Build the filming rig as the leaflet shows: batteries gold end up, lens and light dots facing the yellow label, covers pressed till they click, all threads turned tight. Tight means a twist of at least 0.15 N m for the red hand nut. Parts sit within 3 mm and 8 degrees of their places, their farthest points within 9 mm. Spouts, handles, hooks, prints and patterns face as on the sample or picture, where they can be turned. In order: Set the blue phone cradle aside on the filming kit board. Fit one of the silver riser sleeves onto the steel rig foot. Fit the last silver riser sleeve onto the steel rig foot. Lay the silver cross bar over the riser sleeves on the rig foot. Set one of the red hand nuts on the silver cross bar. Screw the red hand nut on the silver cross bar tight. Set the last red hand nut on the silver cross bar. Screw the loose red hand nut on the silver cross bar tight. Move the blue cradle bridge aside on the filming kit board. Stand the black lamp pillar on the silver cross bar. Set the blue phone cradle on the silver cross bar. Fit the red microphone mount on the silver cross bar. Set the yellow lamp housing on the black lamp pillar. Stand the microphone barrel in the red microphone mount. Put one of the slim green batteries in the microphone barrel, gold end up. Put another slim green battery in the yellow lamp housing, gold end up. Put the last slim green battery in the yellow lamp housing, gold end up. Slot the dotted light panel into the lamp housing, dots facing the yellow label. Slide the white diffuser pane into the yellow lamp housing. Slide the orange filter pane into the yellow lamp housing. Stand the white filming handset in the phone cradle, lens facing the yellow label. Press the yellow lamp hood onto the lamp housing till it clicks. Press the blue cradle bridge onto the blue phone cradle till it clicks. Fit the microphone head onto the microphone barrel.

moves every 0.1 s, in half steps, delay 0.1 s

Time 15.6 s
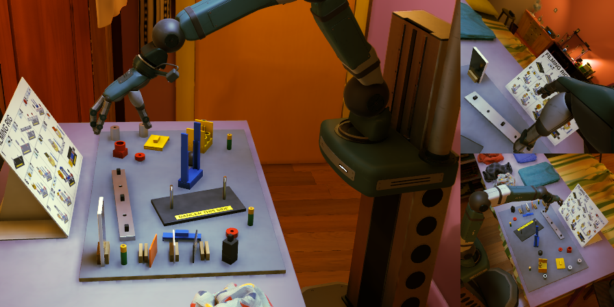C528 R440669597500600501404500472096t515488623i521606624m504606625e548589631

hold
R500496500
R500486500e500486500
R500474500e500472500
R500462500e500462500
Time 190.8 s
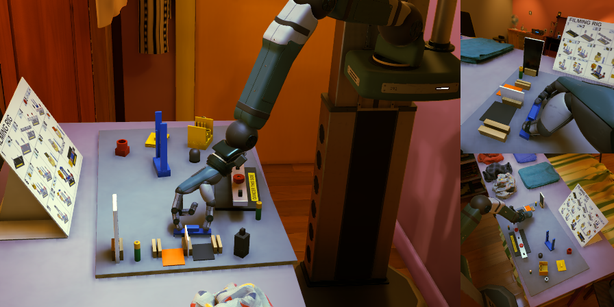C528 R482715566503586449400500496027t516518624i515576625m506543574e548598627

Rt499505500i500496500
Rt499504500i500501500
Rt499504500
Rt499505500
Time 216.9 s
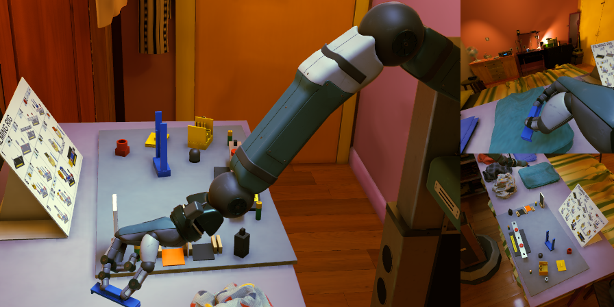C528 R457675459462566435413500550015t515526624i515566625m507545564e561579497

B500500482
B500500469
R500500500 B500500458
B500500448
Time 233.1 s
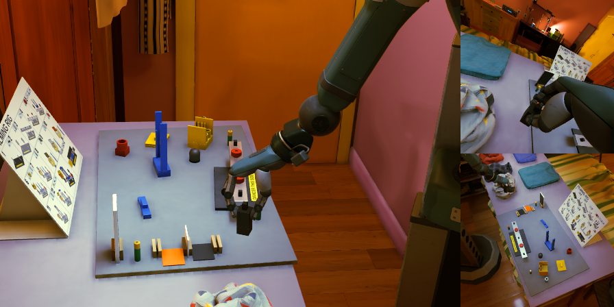C528 R510675516494598480405500531018t516530624i524564626m507564625e586549519

B500500579
B500500577
B500500574
B500500568
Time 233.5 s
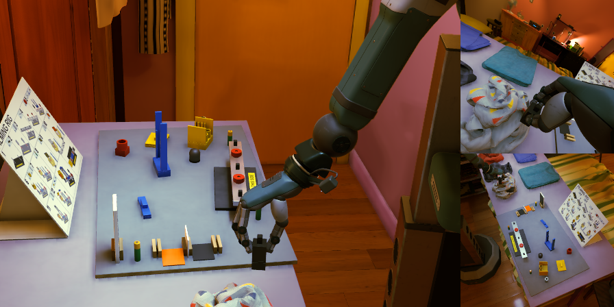C528 R517675489498598480400500508018t516530624i524564626m507564625e590549510

B500500561
B500500552
B500500543
R498498501 B500500532
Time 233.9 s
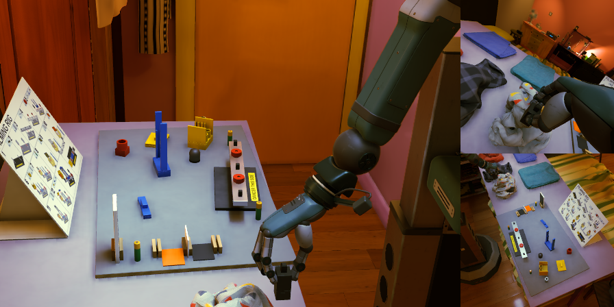C528 R525675470502598480400500491018t516530624i524564626m507564625e594549503

B500500519
B499500507
R500500500 B495500500
B487500499
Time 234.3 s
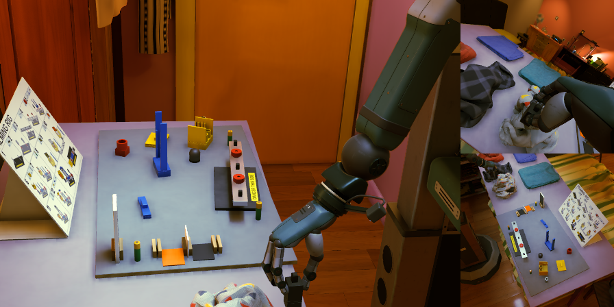C528 R528675465503598480401500486018t516530624i524564626m507564625e596548501

B477500499
R499500504 B467500500
B459500500
B452500500
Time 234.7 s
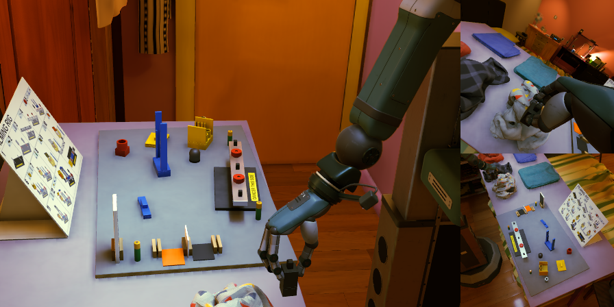C528 R527675476503598480401500486018t516530624i524564626m507564625e595549510

B446500500
B440500500
B435500500
B432500500
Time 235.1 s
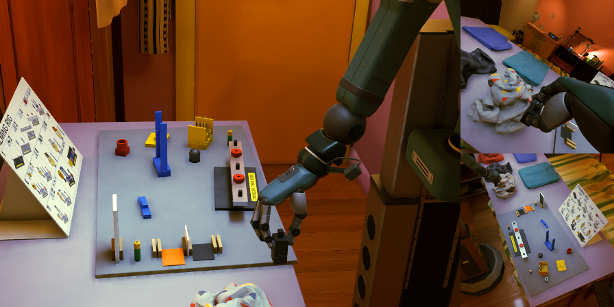C528 R525675500503598480401500486018t516530624i524564626m507564625e593549533

B430500501
B430500501
B430500500
B432500500
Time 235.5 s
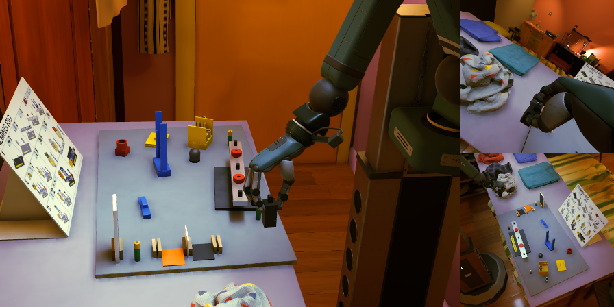C528 R522675530503598480401500486018t516530624i524564626m507564625e590549562

B434500500
B439500500
B445500500
B451500500
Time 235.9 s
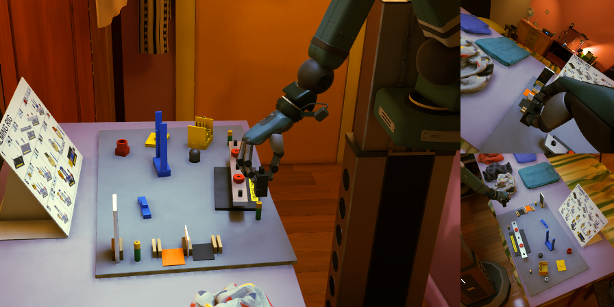C528 R519675558503598480401500486018t516530624i524564626m507564625e587549590

B458500500
B466500500
B475500500
B484500500
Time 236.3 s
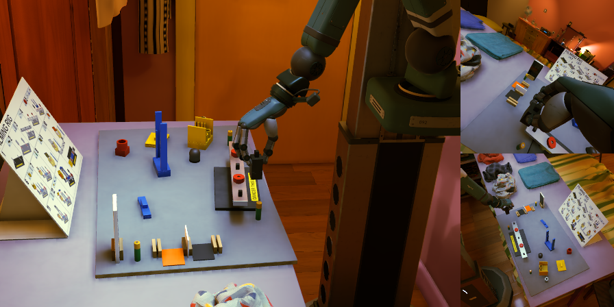C528 R517675575503598480401500486018t516530624i524564626m507564625e585549609

B492500500
hold
hold
hold
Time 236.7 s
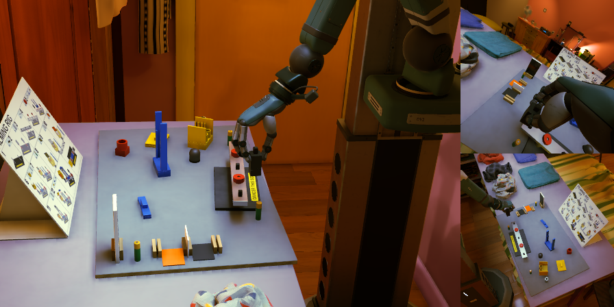C528 R517675577503598480401500486018t516530624i524564626m507564625e584549613

hold
R494510508500504500500
R487522519498508501500
R479534527498510501500
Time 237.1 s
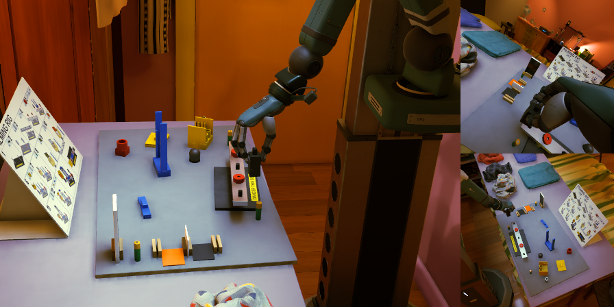C528 R516677578502598479401500488018t516530624i524564626m507564625e584549613

R476542532499512502500
R476544532497512503500
R481538527499510502500
R489530518
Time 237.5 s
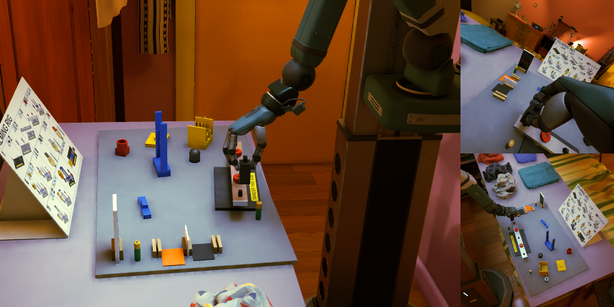C528 R511685584499597477400499496018t516530624i524564626m507564625e575554612

R495522510500502500500
R497512503500502500500
hold
hold
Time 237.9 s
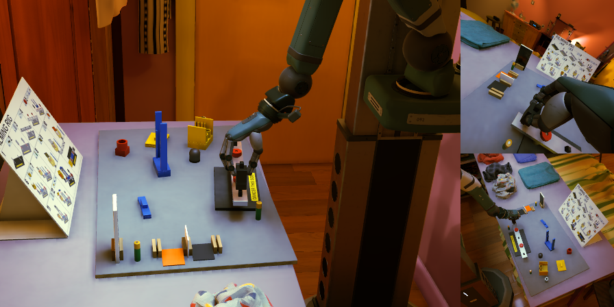C528 R510689586499597477400499498018t516530624i524564626m507564625e570557612

hold
Rt505530488i497481493
hold
hold
R500502500
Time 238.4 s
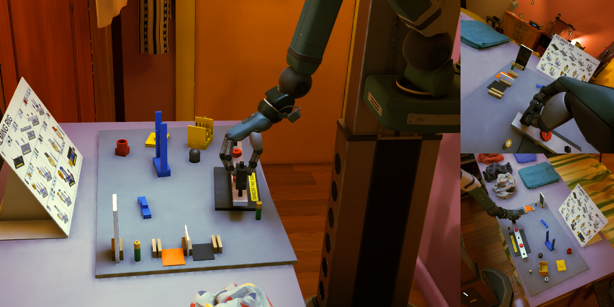C528 R510689586499597477400498498018t517530624i524563625m507563625e570557612

R500506500
R500510500
R500510500t503531487
R502510499
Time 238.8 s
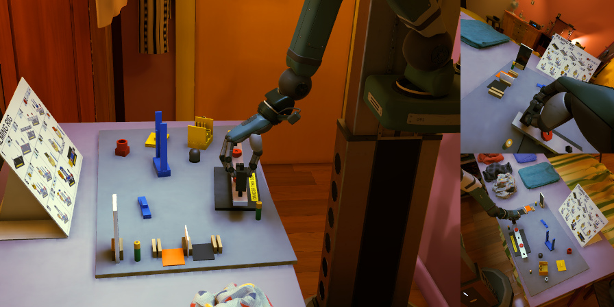C528 R509691586499597477400498498018t517530624i524563625m507563625e569558612

R502510499
R500508500
hold
hold
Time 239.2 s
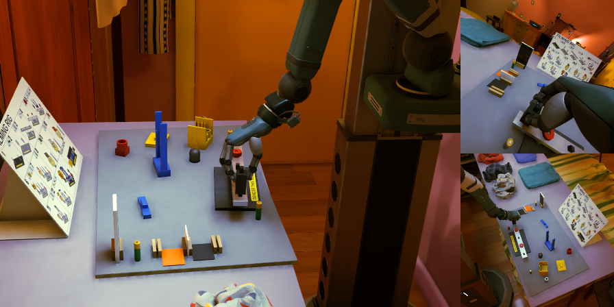C528 R509692586499597477400498498018t517530624i524563625m507563625e567559611

hold
R502506499
R502510499
R500512500
R501512502500500500500
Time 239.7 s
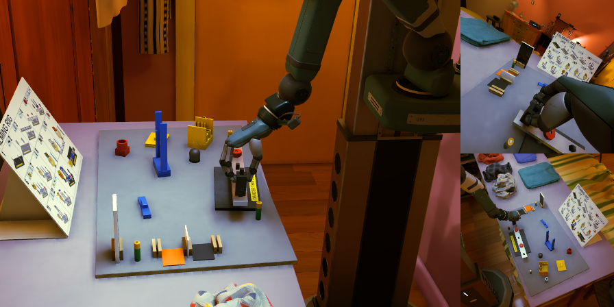C528 R510694586499597477400498498018t517530624i524563625m507563625e566560611

R501512502t502531487i497482493
R502512499
R502512499
R502516501
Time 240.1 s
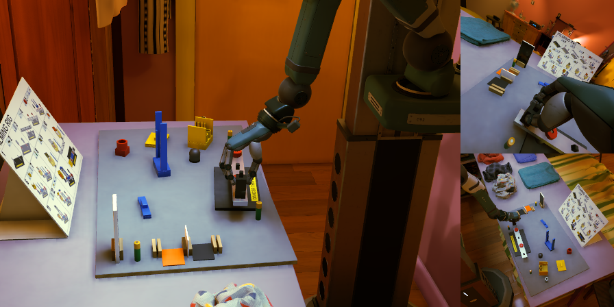C528 R509695586498597477400498498018t517530624i523563625m507563625e564562610

R501520502
R502522501t502532486i498483494
R502522501
hold
hold
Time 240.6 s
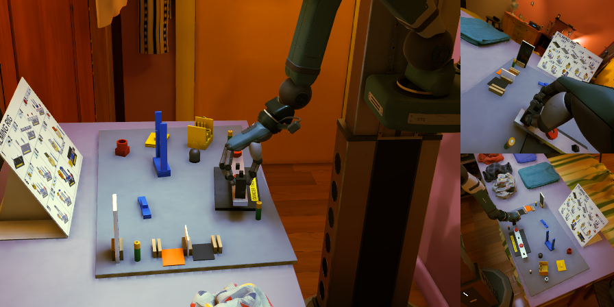C528 R509696586498597477400497498018t517530624i524563625m507563624e564562610

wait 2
R502510501
R502500501
R501500502
hold
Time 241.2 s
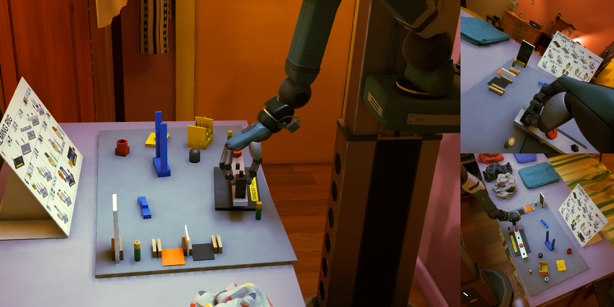C528 R509695586499597477400498498018t517530624i524564625m507563625e565562610

hold
hold
R500500500
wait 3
Rt501520494i499490497m499491497
Rt500503499i500498499m500498499
Rt500498500i500502500m500502500
Rt500497500i500504500m500504500
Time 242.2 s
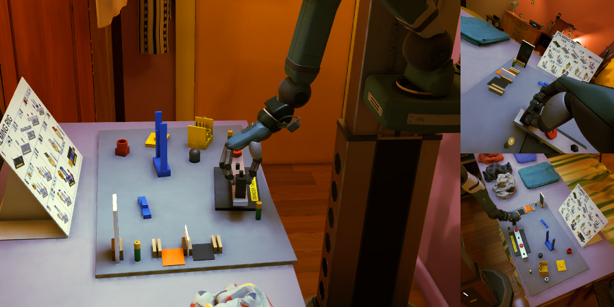C528 R509695586499597477400498498020t517529624i524564625m507563625e565561610

Rt500493500i500508500m500508500
Rt499491500i500509500m500509500
Rt499493500i500506500m500506500
R500500500t499497500i500502500
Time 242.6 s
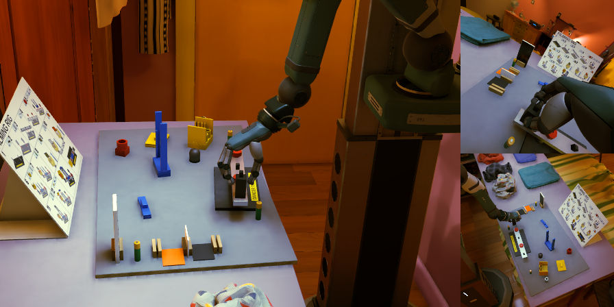C528 R510695586499597477400498498033t517523624i524571625m507571625e565562610

Rt499500500
hold
R500494500
R500482500
R502468499
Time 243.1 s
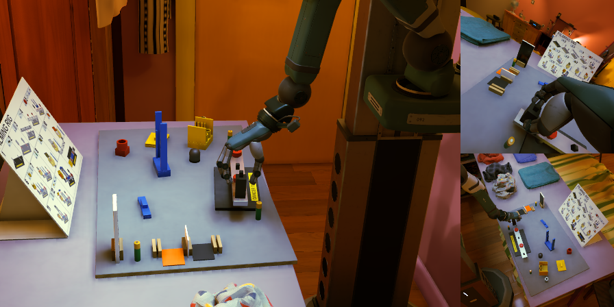C528 R509695586499597477400498498038t515520624i524574625m507573625e565561611

R502454501
R500448500
R500452500
R500464500
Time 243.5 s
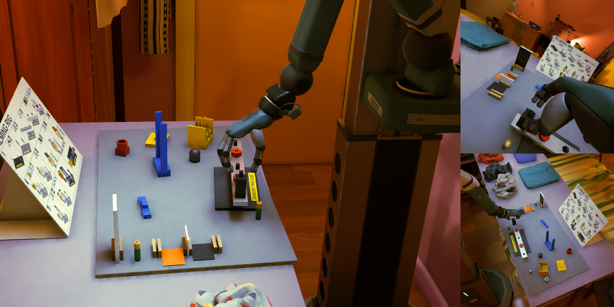C528 R510686586499597477400498498038t515520624i524574625m507573625e572555613

R500482500
hold
hold
hold
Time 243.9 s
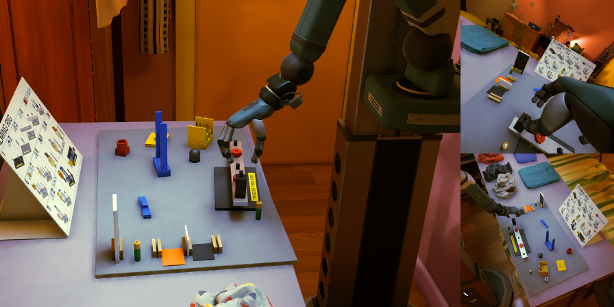C528 R510681586499597477400498498038t515520624i524574625m507573625e576552614

B494500500
B482500500
B468500500
B455500500
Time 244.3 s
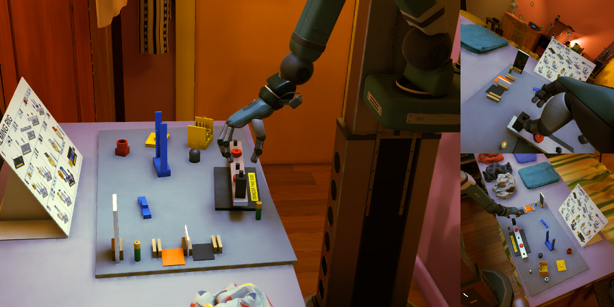C528 R509682589499597477400498498038t515520624i524574625m507573625e576552617

B446500500
B441500500
B440500500
B442500500
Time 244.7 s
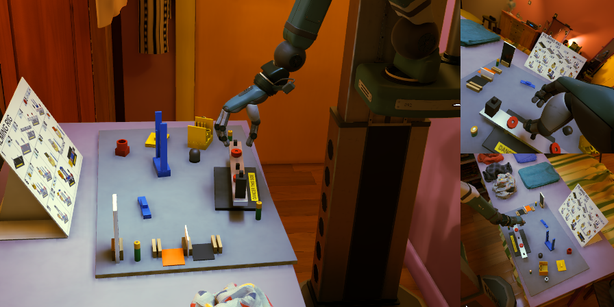C528 R507681611499597477400498498038t515520624i524574625m507573625e574552639

B449500500
B459500500
B472500500
B487500500
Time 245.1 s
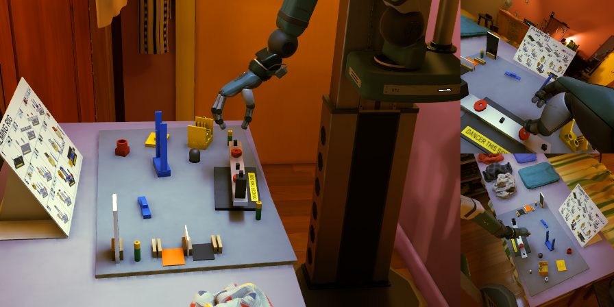C528 R505681633499597477400498498038t515520624i524574625m507573625e571552661

hold
hold
hold
hold
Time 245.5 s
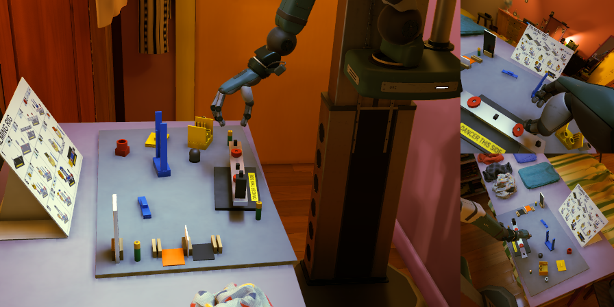C528 R505681636499597477400498498038t515520624i524574625m507573625e571552664

hold
hold
hold
hold
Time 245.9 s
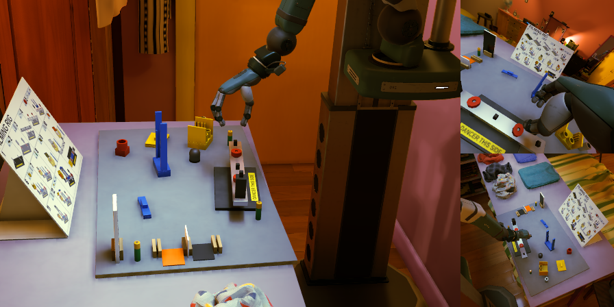C528 R505681636499597477400498498038t515520624i524574625m507573625e571552664

R496484501t500496500i500504500m500504500
R487470500502498501500
R463472502509494502500t500496500
R435482507513490502500
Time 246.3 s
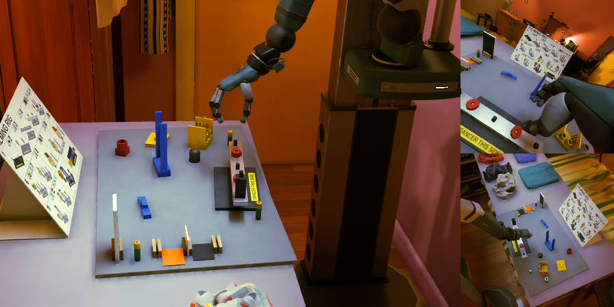C528 R503678636499597478400498497043t515518624i524576626m507576625e573551665

R413492509517486501500
R401496510520482503500
R399498511520482503500
R401500510520482503500
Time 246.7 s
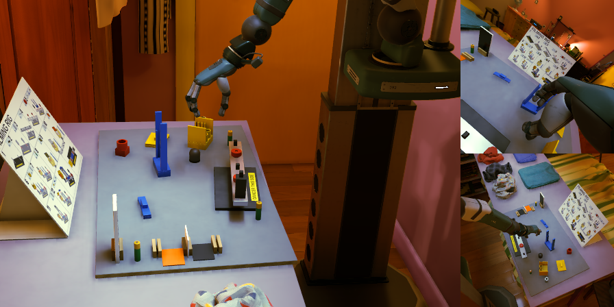C528 R486676638499599489401498487046t515516624i524578625m507577625e567555665

R411500509518482503500
R424500510516484504500
R436498508511488503500
R447500505509490502500
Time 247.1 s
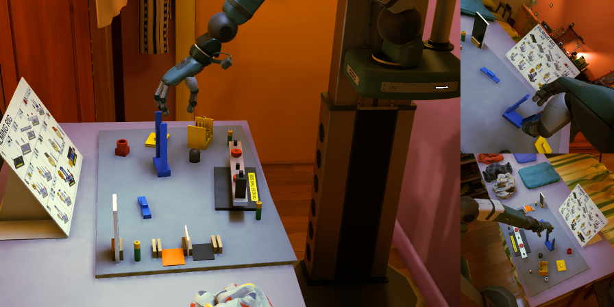C528 R467676641499600503403499474046t515516624i524578625m507577625e557563665

R464504504507492502500
R478508504
R490504503502498501500
R498502501
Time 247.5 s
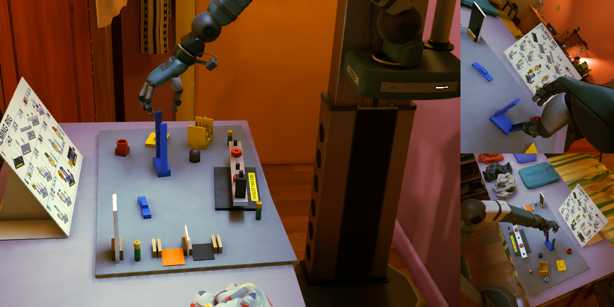C528 R459677642497600508405500469046t515516624i524578625m507577625e552567665

hold
hold
hold
R498506501496504499500
R498516499493508498500
